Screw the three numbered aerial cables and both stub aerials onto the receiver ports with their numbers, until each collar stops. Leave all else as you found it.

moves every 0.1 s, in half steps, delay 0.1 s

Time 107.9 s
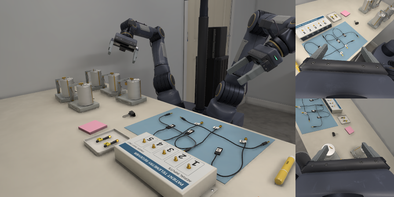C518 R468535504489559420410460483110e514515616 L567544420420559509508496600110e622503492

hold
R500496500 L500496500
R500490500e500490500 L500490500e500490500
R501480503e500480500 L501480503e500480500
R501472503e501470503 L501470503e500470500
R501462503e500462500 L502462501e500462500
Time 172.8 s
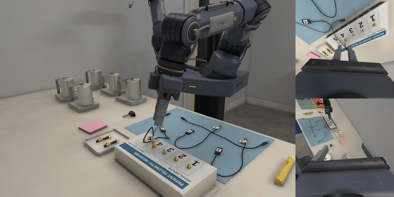C518 R468473504489559420410460483110e514453617 L504560377476597499510502400020e578491426

L557486519513444478500
L561490521514440476500
L564490520517440475500
L564490520517438475500e505494503
L563490522514440476500
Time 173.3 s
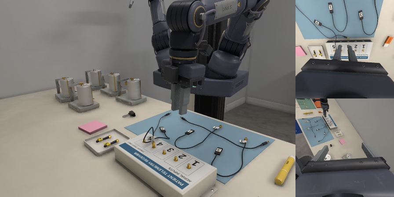C518 R468473504489559420410460483110e514453617 L520556381496600505558507419020e580484429

L568496525517448475500
L576506526524458474500
L584522528530472475500
L594534531534486476500
L601542534537494478500
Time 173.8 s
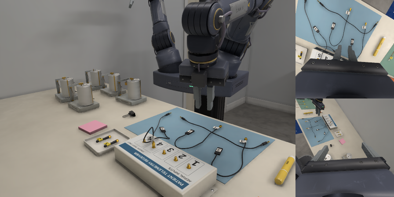C518 R468473504489559420410460483110e514453617 L539557388514596526587501451020e583484428

L603544535540500477500
L600544536541500480500
L595544533538500481500
L582546527531500482500
L559548520522502486500
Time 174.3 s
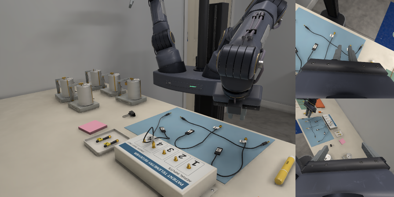C518 R468473504489559420410460483110e514453617 L565569396529576557589501454020e589495423

L534550512514500494500
L513548506505500498500e499544488
L503538504501500498500e499534493
L501526503
L500514500
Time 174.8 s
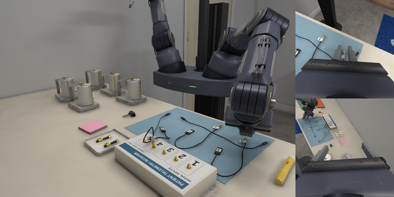C518 R468473504489559420410460483110e514453617 L574582399535567566589500454020e590508420

hold
hold
hold
L499502502507498517500
L499508502514496531500
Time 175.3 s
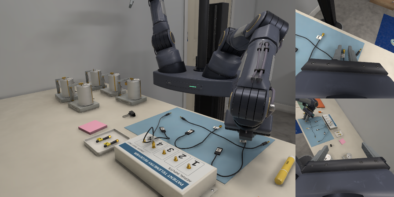C518 R468473504489559420410460483110e514453617 L574584399535567566589500454020e589508420

L504512502515496529500
L501510503511498519500
L499508502506500510500
L499508502501500503488
hold
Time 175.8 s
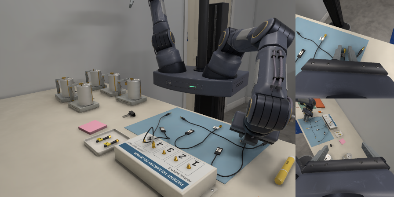C518 R468473504489559420410460483110e514453617 L573586399520565573587522457020e594514419

hold
L501504503499500502500
hold
hold
L500502504500500500497
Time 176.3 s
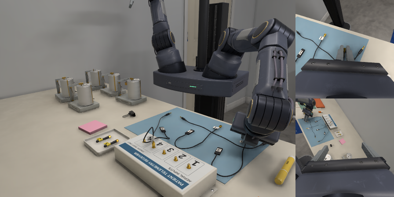C518 R468473503489559420410460483110e514453616 L574587399519565573587523457008e594514419

hold
L500502504501500498500
L500504504496500494500
L498504504492500485500
L498506504488500474500
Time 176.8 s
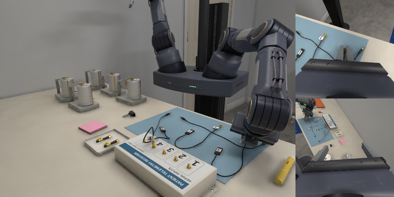C518 R468473504489559420410460483110e514453617 L574587399521566573588520457007e593514419

L498508504484500470500
L501508503488500479500
L501508503495500491506
hold
L503506504497500501500
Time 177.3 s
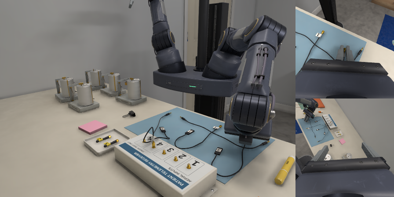C518 R468473504489559420410460483110e514453616 L573587399533566567589500455007e588512419

L503502504
hold
hold
L503502504500500500487
hold
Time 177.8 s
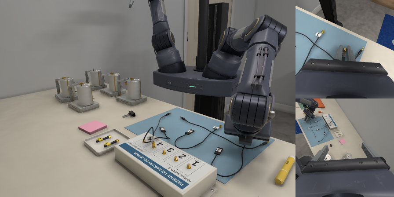C518 R468473504489559420410460483110e514453617 L573587399533567566589500455013e589511419

hold
hold
hold
L501502503
hold
hold
